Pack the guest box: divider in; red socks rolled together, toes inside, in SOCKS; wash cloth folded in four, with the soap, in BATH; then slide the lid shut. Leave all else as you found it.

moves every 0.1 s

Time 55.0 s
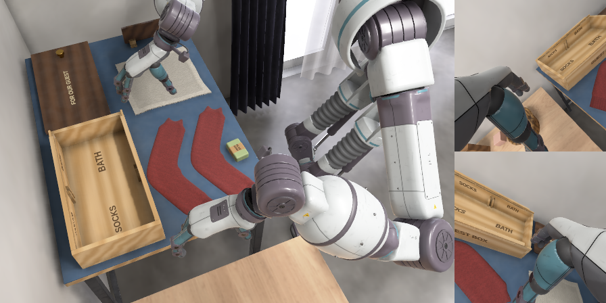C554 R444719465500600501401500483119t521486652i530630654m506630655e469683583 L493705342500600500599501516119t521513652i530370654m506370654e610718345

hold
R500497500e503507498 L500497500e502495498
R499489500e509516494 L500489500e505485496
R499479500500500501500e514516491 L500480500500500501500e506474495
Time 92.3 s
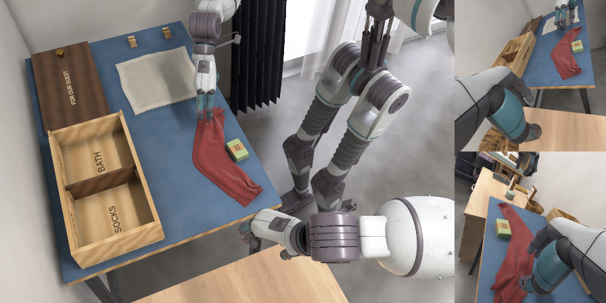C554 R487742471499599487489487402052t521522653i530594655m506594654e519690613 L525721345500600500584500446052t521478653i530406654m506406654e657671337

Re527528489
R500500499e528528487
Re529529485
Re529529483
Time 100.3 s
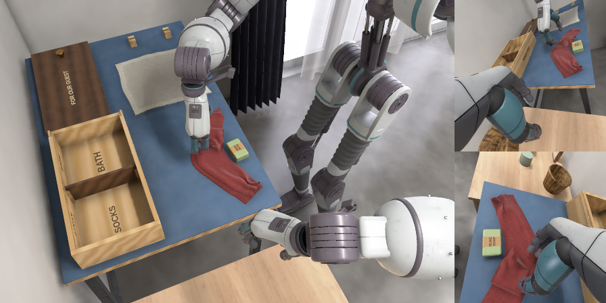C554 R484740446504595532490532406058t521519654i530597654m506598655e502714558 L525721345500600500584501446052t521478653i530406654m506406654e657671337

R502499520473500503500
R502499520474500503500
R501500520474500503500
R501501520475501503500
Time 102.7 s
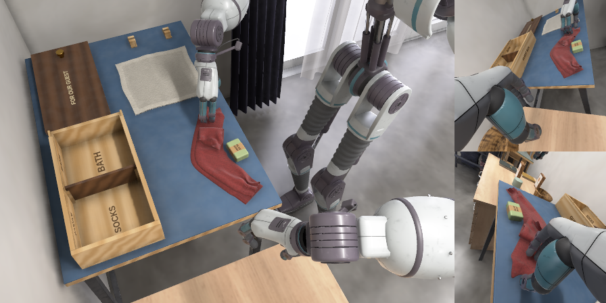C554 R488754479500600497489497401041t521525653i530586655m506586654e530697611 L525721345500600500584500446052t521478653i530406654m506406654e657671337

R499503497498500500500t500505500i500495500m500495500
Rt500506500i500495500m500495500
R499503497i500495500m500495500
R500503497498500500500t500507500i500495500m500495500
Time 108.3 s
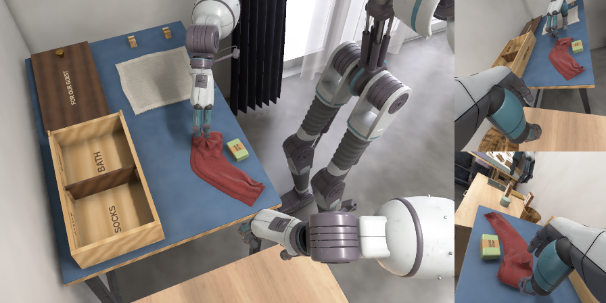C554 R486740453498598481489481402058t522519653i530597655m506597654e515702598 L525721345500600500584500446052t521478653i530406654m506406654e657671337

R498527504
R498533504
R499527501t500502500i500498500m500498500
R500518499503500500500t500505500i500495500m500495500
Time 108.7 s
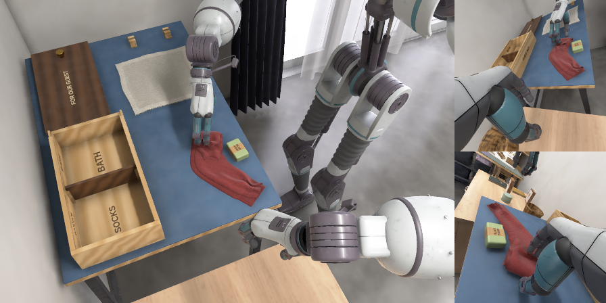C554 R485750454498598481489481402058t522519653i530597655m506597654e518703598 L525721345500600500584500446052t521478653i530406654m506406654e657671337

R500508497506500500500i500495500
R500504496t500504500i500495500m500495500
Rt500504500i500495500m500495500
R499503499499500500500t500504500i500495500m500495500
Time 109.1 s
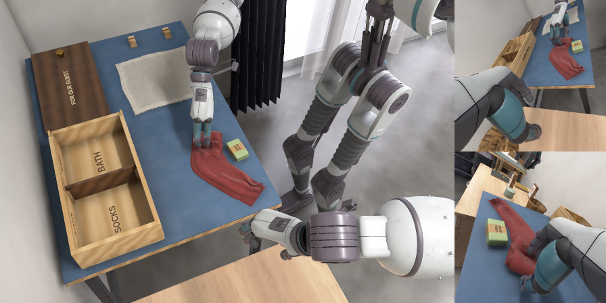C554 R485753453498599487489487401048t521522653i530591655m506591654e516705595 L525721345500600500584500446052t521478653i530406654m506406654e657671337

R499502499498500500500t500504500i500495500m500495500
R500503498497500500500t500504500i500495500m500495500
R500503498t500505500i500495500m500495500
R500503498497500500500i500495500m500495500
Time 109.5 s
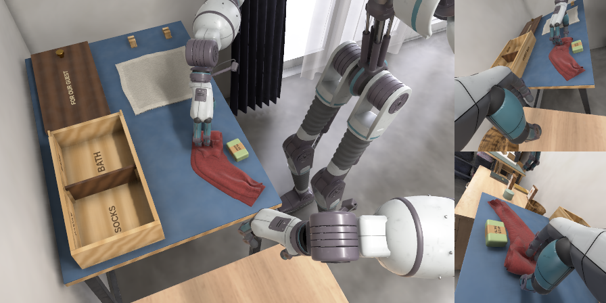C554 R485753453499599485489485402040t521525653i530585655m506585654e517705595 L525721345500600500584500446052t521478653i530406654m506406654e657671337

R500503498497500501500t500505500i500494500m500495500
R500503499497500501500t500505500i500494500m500495500
R500503499497500500500t500505500i500494500m500495500
R499504499496500500500t500505500i500494500m500495500
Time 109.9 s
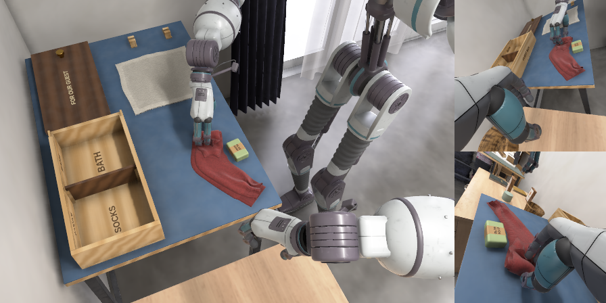C554 R485753452498598482489482402030t521528653i530579655m506580654e517705596 L525721345500600500584500446052t521478653i530406654m506406654e657671337

R499504499495500501500t500505500i500494500m500495500
R500504499495500501500t500505500i500494500m500495500
R500504499495500501500t500505500i500493500m500495500
R499504499495500501500t500505500i500493500m500495500
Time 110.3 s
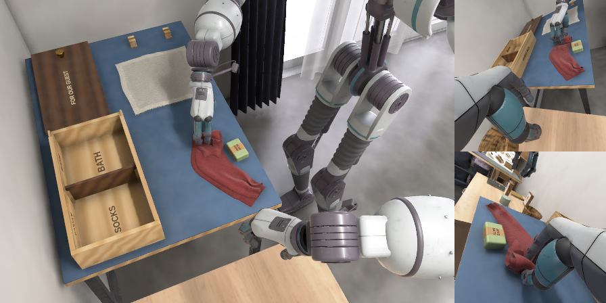C554 R485752451497597476490476404018t522534653i530572655m506574655e519704598 L525721345500600500584500446052t521478653i530406654m506406654e657671337

R499504499495500501500t500505500i500493499m500495500
R500504499496500500500t499505500i500492499m500494500
Rt499505500i500493499m500494500
Rt500505500i500493499m500494499
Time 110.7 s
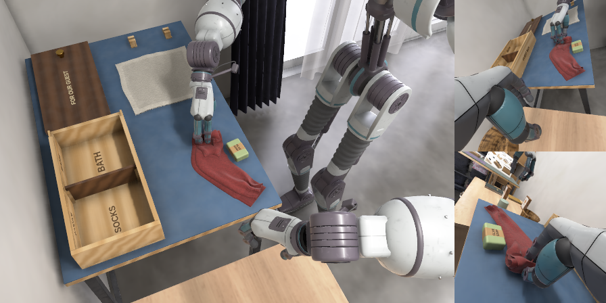C554 R485752451497596471490471405008t521539653i530566656m506568655e520703599 L525721345500600500584500446052t521478653i530406654m506406654e657671337

R499502500501500500500t500503500m500493499
R499491503508497500500i499496499m500498499
R498477506515493499500t501516495i499487495m500493497
R498469504519491499500t503531489i498479491m501490494
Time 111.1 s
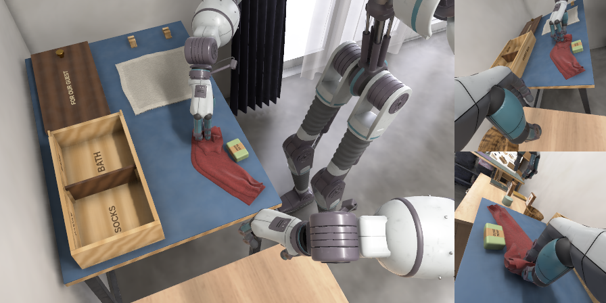C554 R484749453498598481494481402004t521539654i530562655m506565655e514702597 L525721345500600500584500446052t521478653i530406654m506406654e657671337

R499470499521490499500t504540483i498474487m501487493
R501475493522491500500e460500456
R501478489522491500500e461503448
R503487483522491501500i498475488
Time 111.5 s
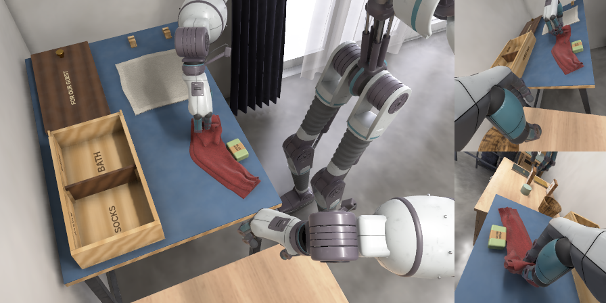C554 R484738452499599510506510401001t521540654i530562655m506562654e498700582 L525721345500600500584500446052t521478653i530406654m506406654e657671337

R503496479522490502500
R503502476521490503500t504539484
R504506476521491503500t504540484m501489495
R505513478521491504500
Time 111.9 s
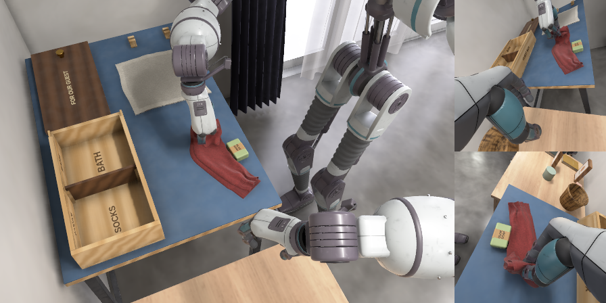C554 R485738446493594535517535408001t521540654i530561654m506562653e486702556 L525721345500600500584500446052t521478653i530406654m506406654e657671337

R504520480521491505500
R504528484520491506500t504541483m501488494
R503530488518491506500t504540483i499476488m501489494
R503520492511494504500t503529489i499487494m500497497
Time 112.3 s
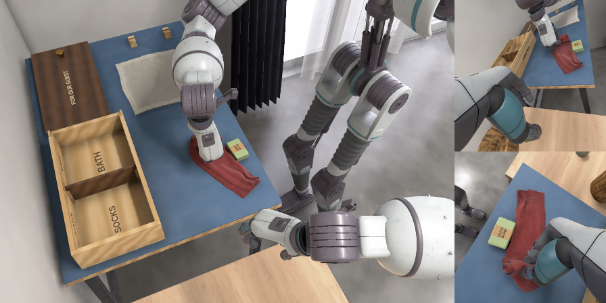C554 R486747439481579559524562425001t522540654i530561654m507561654e483703534 L525721345500600500584500446052t521478653i530406654m506406654e657671337

R502506495t500508497i500508500m498513500
R502499497t499492499i501520501m498522501
R502498498t500488500i501523499m499518500
R501498497t500484500i501521498m499516500
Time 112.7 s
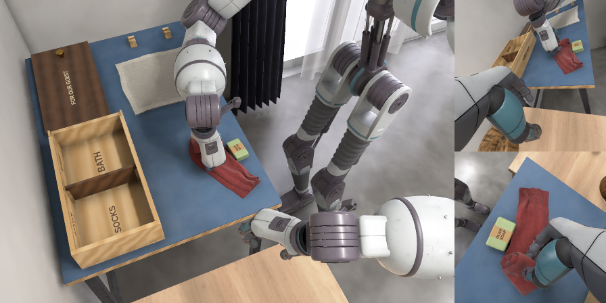C554 R486750437477574563525567430015t521540653i530574655m506577654e483703530 L525721345500600500584500446052t521478653i530406654m506406654e657671337

R501498496t500493500i500509499m500508500
R501498496t500499500i500501500m500507501
R502497495t500500501i500499501m500506501
R504491490t500496501i500503501m500509501e493492489
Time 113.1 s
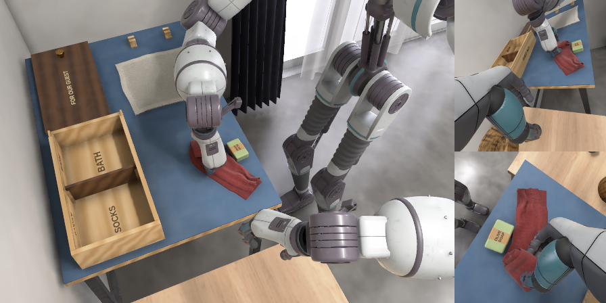C554 R487749436477574563525567430037t521529653i530587654m506587654e483703528 L525721345500600500584500446052t521478653i530406654m506406654e657671337

R506484484t500493500i500507500m500512500e485484484
R505479484498500499500t500490500i500510500m500512500e482479487
R505482489494501498500t500489500i500511500e484481499
R501486499486502495500m500503500e491490525
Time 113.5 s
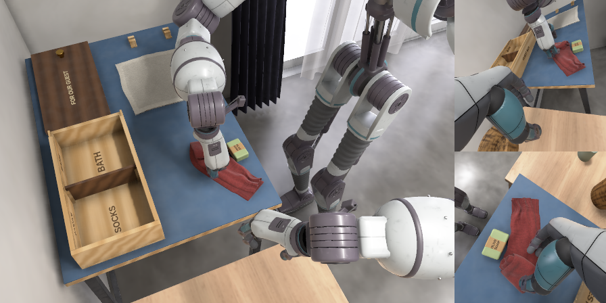C554 R489741430478577560526564428059t521520654i530597655m506601654e476695524 L525721345500600500584500446052t521478653i530406654m506406654e657671337

R499491508480502493500
R497495515476502492500e512511562
R496496517475502492500e519513567
R495498519475502492500e522509570
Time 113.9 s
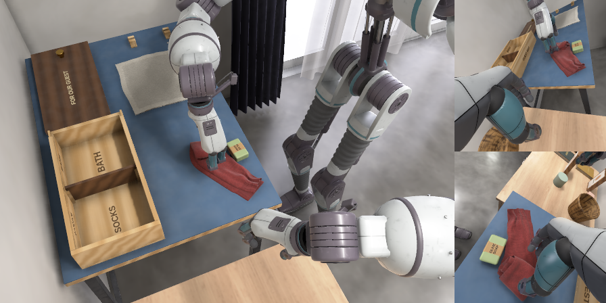C554 R489739433488593534529536411065t521515654i530601655m506601654e480698546 L525721346500600500584501446052t521478653i530406654m506406654e657671337

R494498519475502492500e523503570
R494499519475502492500
R495500520475502492500
R495500520475502492500
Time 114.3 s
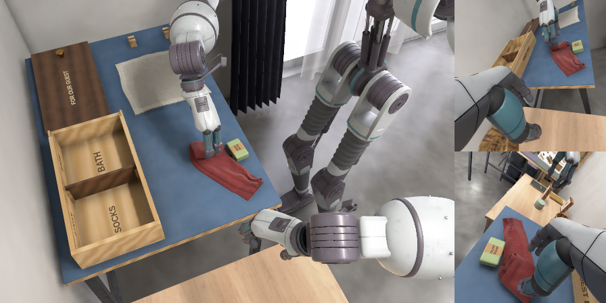C554 R488738438498600504529505404065t521515654i530601655m506601654e489698573 L525721345500600500584501446052t521478653i530406654m506406654e657671337

R495500519477502493500
R496501513485501495500
hold
hold
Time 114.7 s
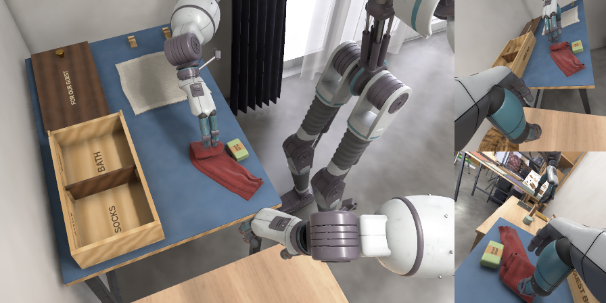C554 R487738443507597478527477406065t521515654i530601655m506601654e496695587 L525721346500600500584500446052t521478653i530406654m506406654e657671337

hold
hold
hold
R495509498499497500500
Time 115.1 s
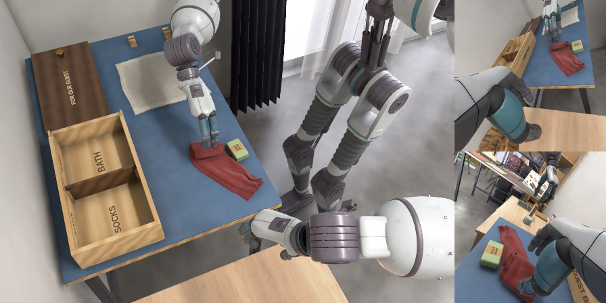C554 R487738442507597478527477406065t521515654i530601655m506601654e496695587 L525721345500600500584500446052t521478653i530406654m506406654e657671337

R491519496500494500500
R489525495500494500500
R491524496500495500500
R496522498500497500500
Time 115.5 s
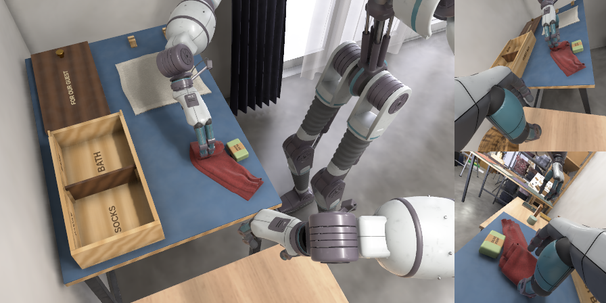C554 R484746441508597478533476409065t521515654i530601655m506601654e496698583 L525721345500600500584500446052t521478653i530406654m506406654e657671337

R499519500501499501500t500504500i500498500m500498500
R501513500503500502500t500507500i500495500m500495500
R501506498505500502500
R502504496i500495500m500495500
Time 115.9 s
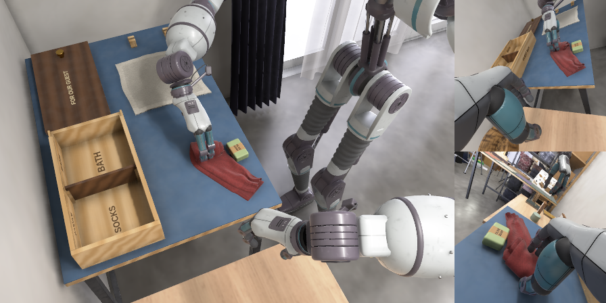C554 R483752441507598482535481408057t521520654i530597655m506598654e495699581 L525721346500600500584500446052t521478653i530406654m506406654e657671337

R501503497500500500500t500504500i500495500m500495500
R501502498i500495500m500495500
R501502499498500499500t500505500i500495500m500495500
R501503498497500499500i500495500m500495500
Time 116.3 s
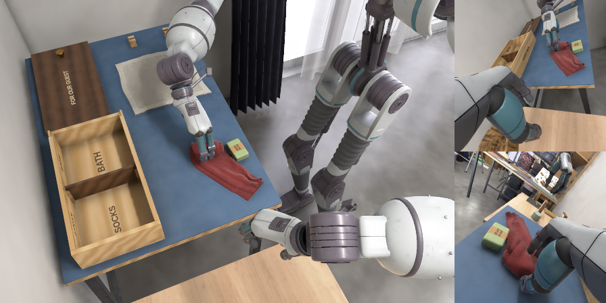C554 R484752440507598482536481408049t521522654i530592655m506592654e495700580 L525721345500600500584500446052t521478653i530406654m506406654e657671337

R500503499497500499500t501505500i500495500m500495500
R501503498496500499500t500505500i500494500m500495500
R501503498496500499500t500506500i500494500m500495500
R501503499496500498500t500506500i500494500m500495500
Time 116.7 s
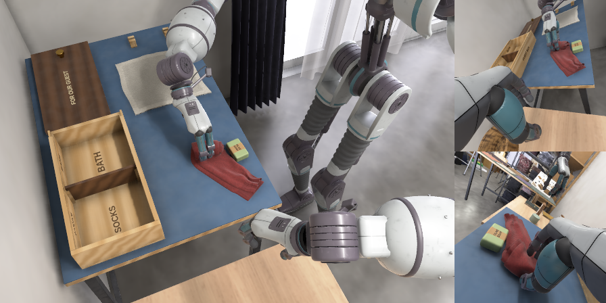C554 R484752439508597479535477409039t521526654i530586655m506586654e496700580 L525721345500600500584500446052t521478653i530406654m506406654e657671337

R501503499496500498500t500506500i500494500m500495500
R501503498496500498500t500506500i500494500m500495500
R501503498496500499500t500506500i500494500m500495500
R501504499495501498500t500506500i500493500m500495500
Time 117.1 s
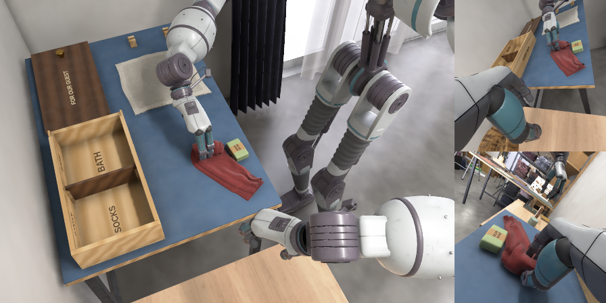C554 R484752439510596474535472410026t521532654i530579655m506580654e498701581 L525721345500600500584500446052t521478653i530406654m506406654e657671337

R501504500495501498500t500506499i500493499m500495500
R501504500494500498500t501506499i500493499m500495500
R501503499493500498500t501505500i500493499m500495500
R501503499493500497500m500495500
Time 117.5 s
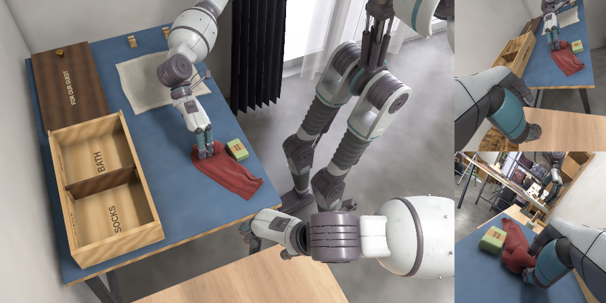C554 R484752438512594467534465413015t521538653i530573655m506574655e501702583 L525721345500600500584500446052t521478653i530406654m506406654e657671337

R500503499493500497500t501504501i500494500m500494500
R500504500495500498500t501499500i500493500m500494500
Ri500492499m500493499
R501504499499500499500i500497499m500492499
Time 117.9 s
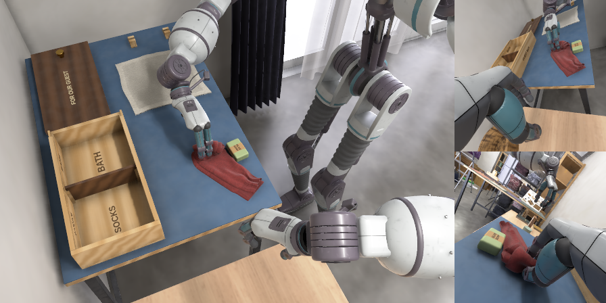C554 R484752438515591461533458415011t521539653i530571656m506570656e503704583 L525721345500600500584500446052t521478653i530406654m506406654e657671337

R500502500501499500500m500492498
R497489502507495503500t501508498i499491497m500496497
R495475504513490506500t502521494i499481493m501493495
R494467502517488509500t504535487i498474489m501490493
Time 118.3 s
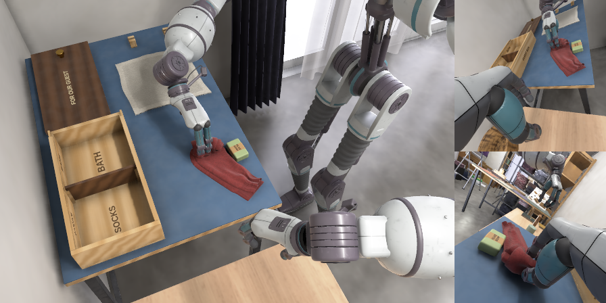C554 R483748439513594470540467415009t521537653i530567655m505567655e497700581 L525721345500600500584500446052t521478653i530406654m506406654e657671337

R498469500518488510500t505538485i498475488m501488494
R502473496518488510500
R504476494518487511500i495477489
R507483491518487512500t504538485m501488494
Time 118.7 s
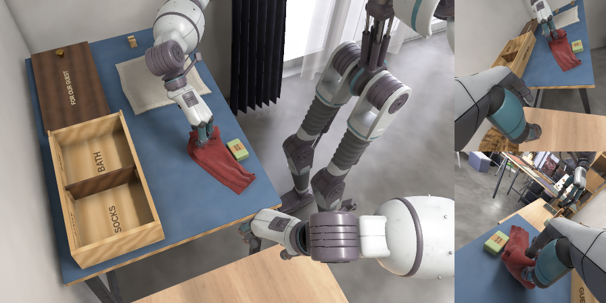C554 R483737439502600496558496418007t522538653i532565654m505566654e483692570 L525721345500600500584500446052t521478653i530406654m506406654e657671337

R510489489517488513500t504539484i496476489m501488494
R514497486516488513500i497475489
R515501484515487514500t504540484m502488495
R516507484515487515500
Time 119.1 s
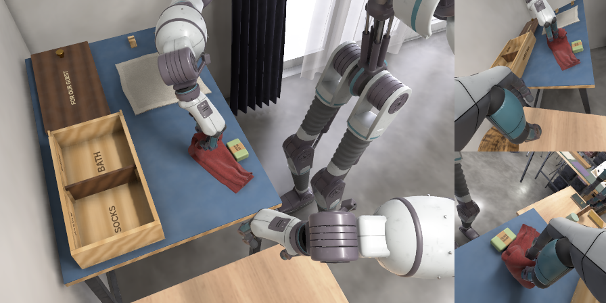C554 R487735435481597517569525432006t523537654i531564655m505564653e474690551 L525721345500600500584500446052t521478653i530406654m506406654e657671337

R515512485514488515500t503542484i497475488
R514519487514488516500m501488494
R513525488513488516500i497475488
R512530491512487517500t503543483
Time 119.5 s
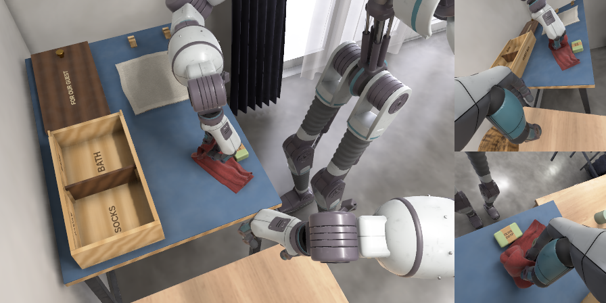C554 R491742430457585529570552452006t523536655i531563655m508563653e472690531 L525721345500600500584500446052t521478653i530406654m506406654e657671337

R509531494510488516500t503542484m499489495
R507520496506492511500t501532489i498486493m499497497
R505506498t499511496i499508500m499512501
R503498499t498496498i500519501m500522501
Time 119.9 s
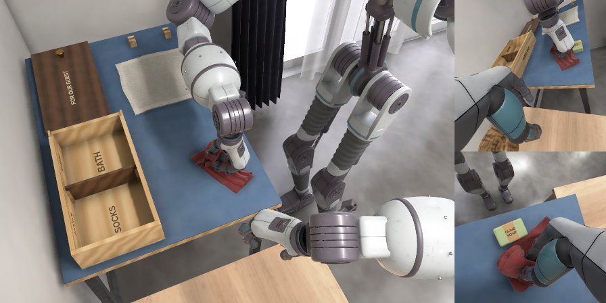C554 R493750428440574531565567466007t523536655i529564655m506563653e473691522 L525721345500600500584500446052t521478653i530406654m506406654e657671337

R503498499t499493499i501521500m500520501
R504499498t499489500i500519498m500517500
R504498498i500510498m500507500
R504498498t500498500i500502499m500504500
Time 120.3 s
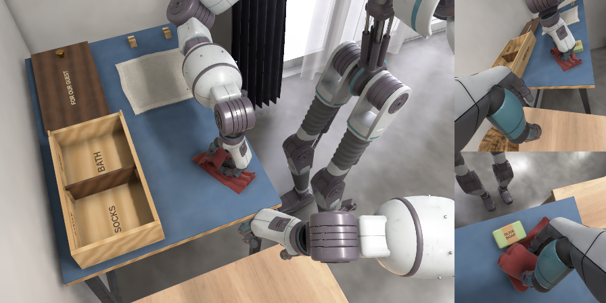C554 R495749428441574531566567465035t521530653i530587654m506586654e474692521 L525721345500600500584500446052t521478653i530406654m506406654e657671337

R504497498t500499500i500499501m499503501
R510491494t500496500i500502501m499507501
R517483491t500493500i500507500m500510500
R518478491498501498500t500490500i500510500m500509500
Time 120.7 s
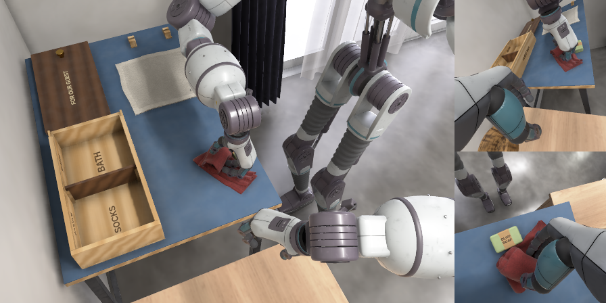C554 R499745425441574531566567465045t521526653i530590654m505594655e474692517 L525721345500600500584500446052t521478653i530406654m506406654e657671337

R513479494496503494500t500489500i500511500m500508500
R502485499491506488500t500491500i500508500m500506500
R493491504486508482500i500505500
R486495509483509479500
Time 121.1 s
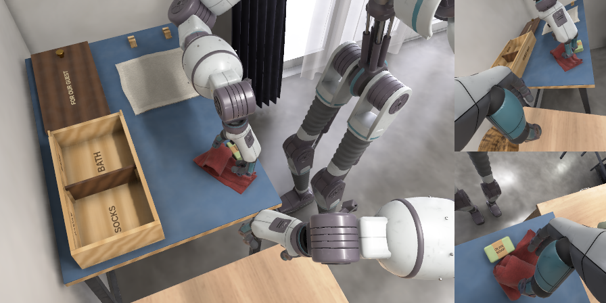C554 R502739424455586525572551453066t521515653i530601654m506602654e474693524 L525721345500600501584501446052t521478653i530406654m506406654e657671337

R483496510483509479500
R482497510483510479500
R482498510482510479500
R482499511482510479500
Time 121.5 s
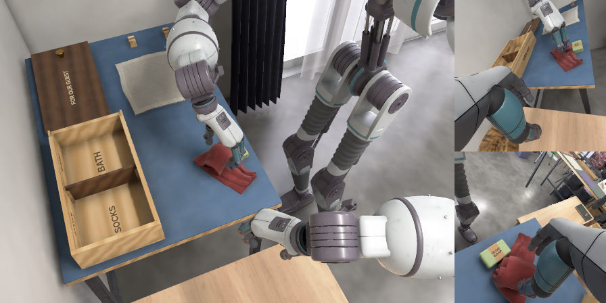C554 R497737427482598509575520437067t521514653i530602654m506603654e478696547 L525721345500600500584501446052t521478653i530406654m506406654e657671337

R482500512482509479500
R482500512483510479500
R483501511484509480500
R489501507489506487500
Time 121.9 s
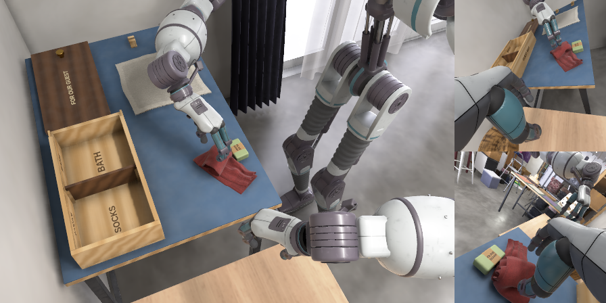C554 R491737430514597483564477427068t521514653i530602654m506603654e486699564 L525721345500600500584501446052t521478653i530406654m506406654e657671337

hold
R499501499
hold
R500503500
